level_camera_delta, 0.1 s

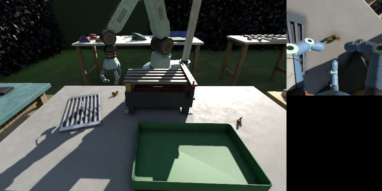R -183 368 799, 0 100 -1, 100 0 3, 47, tips 0 -32 132, 28 16 132, -27 15 132. Base. Camera 451, -1 50 87, 100 2 0

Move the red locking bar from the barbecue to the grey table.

R503458498500500500501t500500501i500500500m500500500
